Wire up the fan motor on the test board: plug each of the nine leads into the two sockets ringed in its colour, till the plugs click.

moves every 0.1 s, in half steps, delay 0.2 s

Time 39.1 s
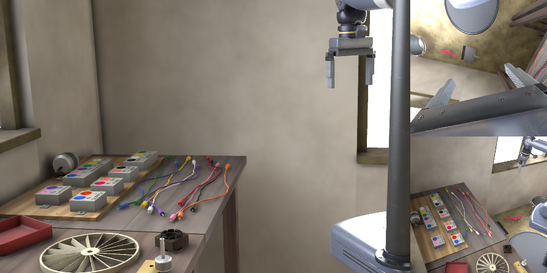C512 R593544607500600501406500466110e612479524

hold
B502500503
B507501512
B514502524
B521503535
B528503545
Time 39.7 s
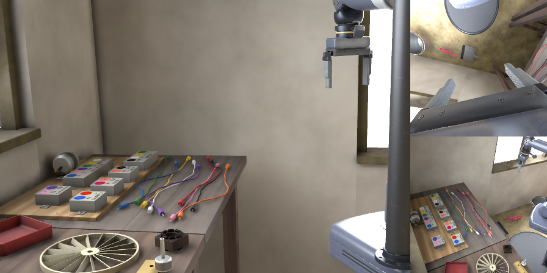C512 R590544608499600501407500464110e611479525

B533504555
B538506564
B541507569
R498500501 B543507572
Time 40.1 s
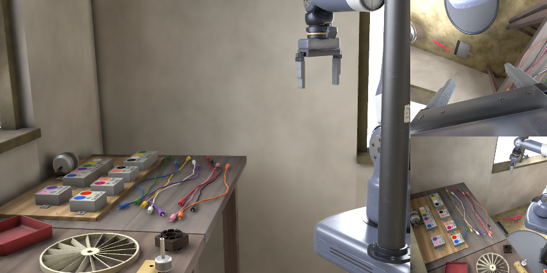C512 R570544614499600501413500450110e604479535

B544507575
B544507575
B544507575
B542507571
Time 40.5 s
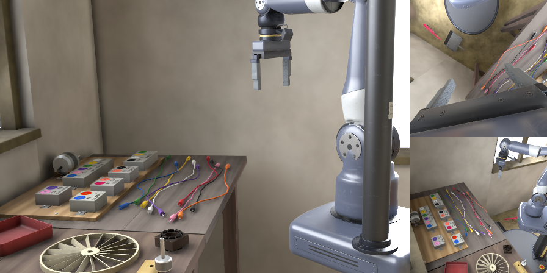C512 R537544618499600500427500432110e588479548

B539506565
B536505561
B530504551
B524504541
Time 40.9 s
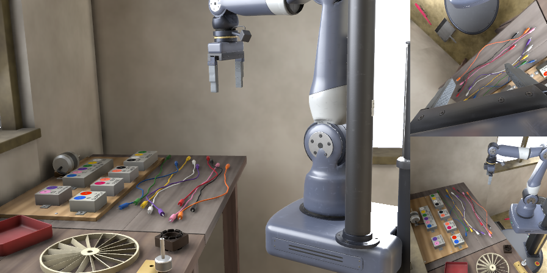C512 R503544614499600500444500417110e567479558

B518503530
B512501519
B505500508
hold
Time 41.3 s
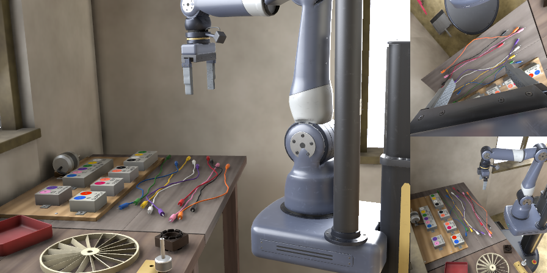C512 R489544609500600500453500412110e559479560

hold
hold
hold
R496506497497504499460
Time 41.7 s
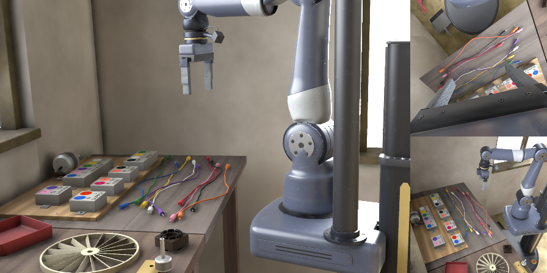C512 R489544609499600500453500412110e559479560

R490512494495510498460
R480522493489518497460
R474532489484524495460
R470538487481528494460
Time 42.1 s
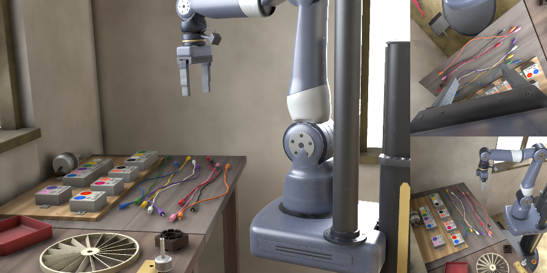C512 R488546608500600497449498414090e557479561

R469538485479530495460
R469538485480530497460
R467538486481530494465
R467538486481530494500
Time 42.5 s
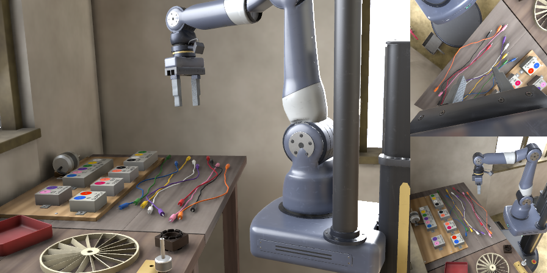C512 R481554605502598482431488429054e549480567

R467538486479532495500
R469538485480532497500
R467538486482530496500
R467538486481530494500
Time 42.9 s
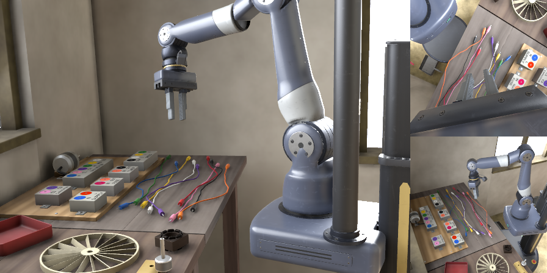C512 R473563602500594467416482449024e540482573

R467538486479530495500
R469538485480530497500
R467538486480530497500
R467538486481530494500
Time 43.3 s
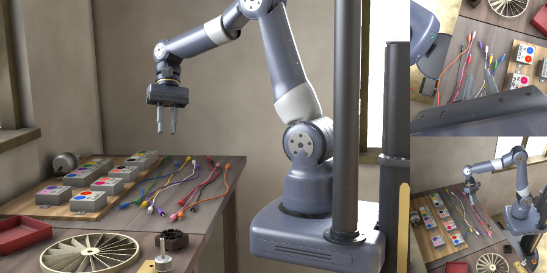C512 R466571598495589454406480473024e533485579

R467538486481530494500
R469538485479532495500
R470538487479532495500
R468540488482530496500
